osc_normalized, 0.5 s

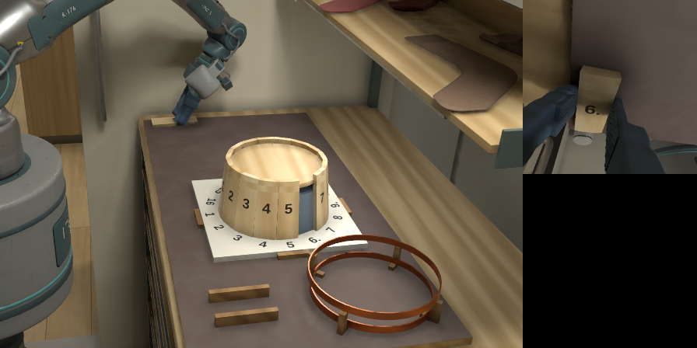R 409 475 34, -47 -15 -87, 7 -99 13, 37. Base. Camera 332 -1103 701, 16 87 -46, 99 -16 5

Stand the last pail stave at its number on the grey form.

[-0.005, -0.169, 0.218, -0.055, -0.081, 0.103, 0.40, 0.000, 0.000, 0.000]
